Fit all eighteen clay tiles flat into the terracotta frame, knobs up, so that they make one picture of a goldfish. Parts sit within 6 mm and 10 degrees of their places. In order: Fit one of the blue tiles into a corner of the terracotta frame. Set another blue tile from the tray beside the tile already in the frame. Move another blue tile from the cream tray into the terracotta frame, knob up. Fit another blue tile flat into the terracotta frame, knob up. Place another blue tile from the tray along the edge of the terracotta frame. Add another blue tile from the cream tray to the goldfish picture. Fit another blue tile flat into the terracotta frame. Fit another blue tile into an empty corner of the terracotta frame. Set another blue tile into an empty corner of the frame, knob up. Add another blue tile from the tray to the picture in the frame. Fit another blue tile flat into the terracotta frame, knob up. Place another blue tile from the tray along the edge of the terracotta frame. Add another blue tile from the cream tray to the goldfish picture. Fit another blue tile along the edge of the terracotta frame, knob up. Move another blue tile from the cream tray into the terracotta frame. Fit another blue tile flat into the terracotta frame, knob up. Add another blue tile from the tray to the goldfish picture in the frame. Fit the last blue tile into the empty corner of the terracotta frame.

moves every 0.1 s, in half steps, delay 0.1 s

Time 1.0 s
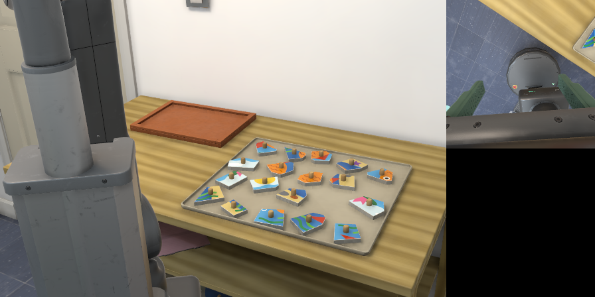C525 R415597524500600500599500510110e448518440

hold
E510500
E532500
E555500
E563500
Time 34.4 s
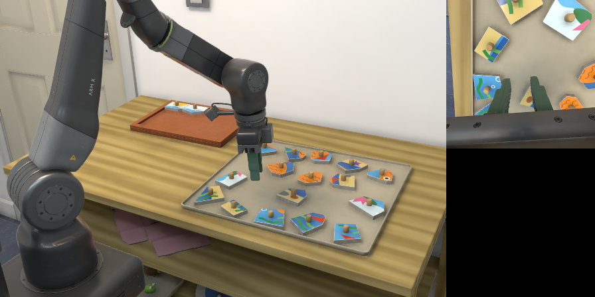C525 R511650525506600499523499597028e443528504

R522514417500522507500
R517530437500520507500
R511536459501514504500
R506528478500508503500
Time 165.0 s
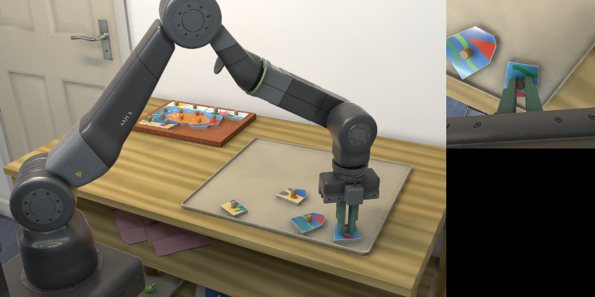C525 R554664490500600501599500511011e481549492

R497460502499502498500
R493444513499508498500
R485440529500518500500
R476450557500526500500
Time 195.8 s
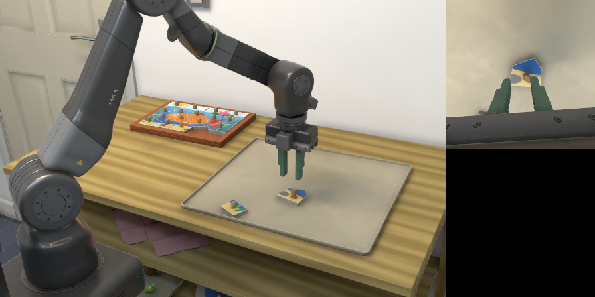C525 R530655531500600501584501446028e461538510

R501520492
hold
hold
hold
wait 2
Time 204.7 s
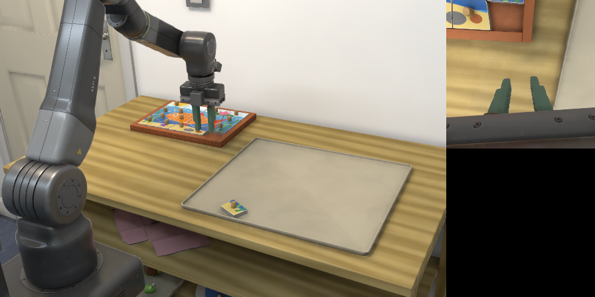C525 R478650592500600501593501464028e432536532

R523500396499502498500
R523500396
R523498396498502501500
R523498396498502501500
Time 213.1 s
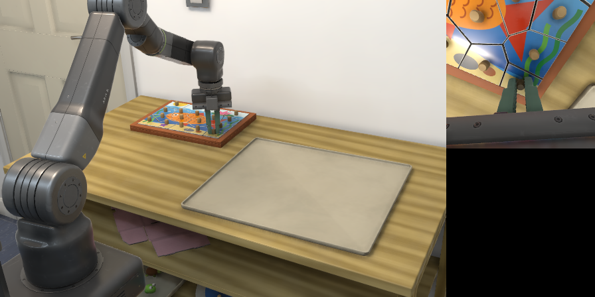C525 R482662618500600500600500505011e438554553

R499500498500500500517
hold
hold
hold
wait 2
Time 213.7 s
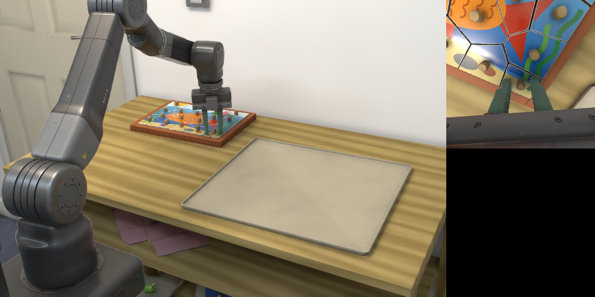C525 R482662618500600500600500505028e438554553

R500492497
R500482497
R502470493
R509458485502502499500
R521448469500506500532
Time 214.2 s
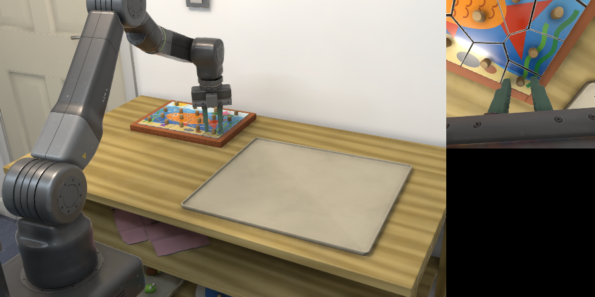C525 R483659617500600500600500505028e437553552

R535448448500512500500
R547452433500516500500
R554456426500518500500
R556460422500518500500
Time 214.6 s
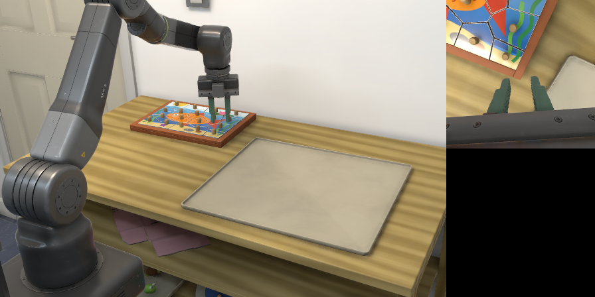C525 R490649607500600500600500498040e439546543

R556462422500518500500
R556464422500518500500
R556470422500518500500
R557474420500518500500
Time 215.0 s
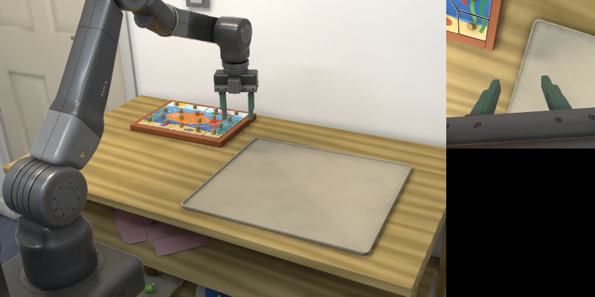C525 R502641591500600501599500484060e443540532

R557474420500518500500
R556478422497518500500
R554480423497516500500
R548484431500516500500
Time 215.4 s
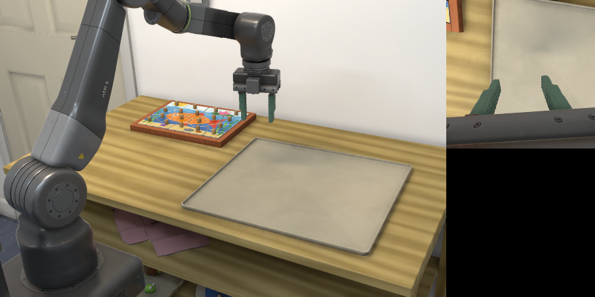C525 R515636574500600501596501471060e448537524

R540488441500514500500
R530492457499510498500
R519494473499506498500
R508494484500504500500
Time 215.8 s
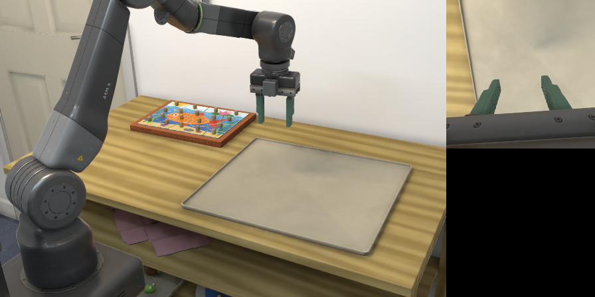C525 R524633561500600501592501461060e451536518

R502496493
R499498498
hold
hold
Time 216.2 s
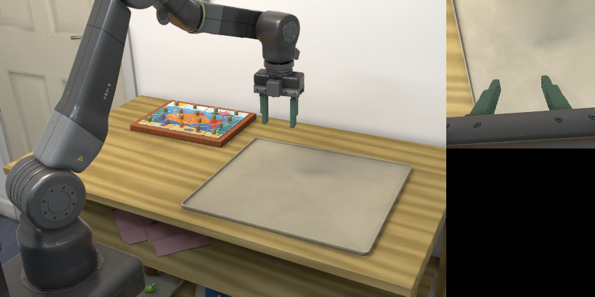C525 R525633559499600501592501460060e452536517

hold
hold
R496498501
hold
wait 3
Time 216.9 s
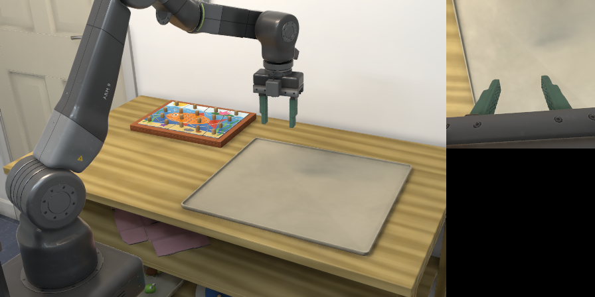C525 R525633560499600501592501460060e452536517

hold
hold
hold
hold
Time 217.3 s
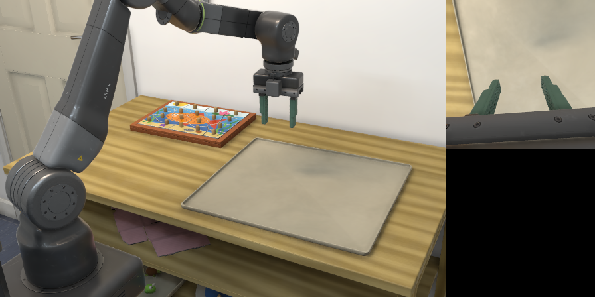C525 R525633560499600501592501460060e452536517

hold
hold
hold
hold
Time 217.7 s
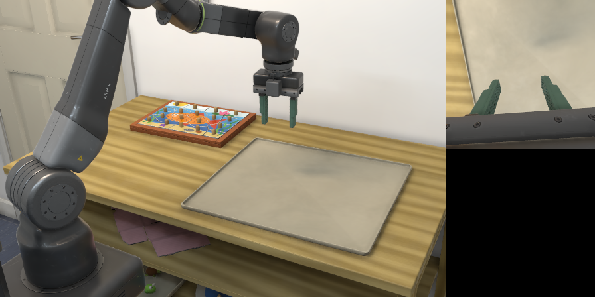C525 R525633560499600501592501460060e452536517

done
